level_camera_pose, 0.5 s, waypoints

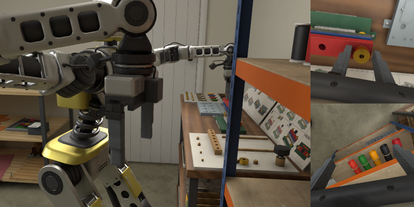R -33 178 432, 0 100 0, 33 0 94, 110. L 351 263 1260, 0 100 0, 18 0 98, 40. Base. Camera 399, 0 24 97, 100 -2 0
R492545358500600500533500594110 L588566565500600500518500598040 B500500500

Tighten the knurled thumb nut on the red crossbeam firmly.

L588566565500600500474500597040
